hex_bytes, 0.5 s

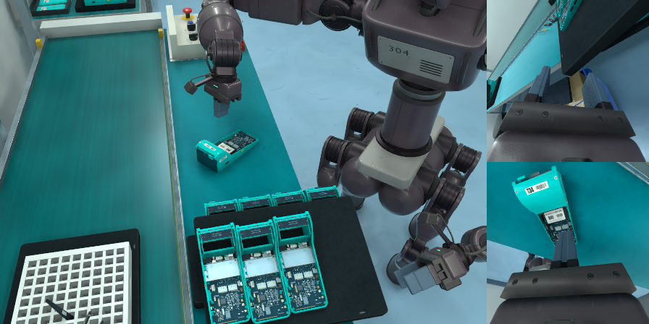R -66 731 1007, -10 99 -10, -70 0 72, 0. L 335 798 505, -90 32 -29, 5 75 65, 56. Camera 859, 0 68 74, 100 0 0

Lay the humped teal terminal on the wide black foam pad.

82069E89182B7BC742FFF800800800800800800677
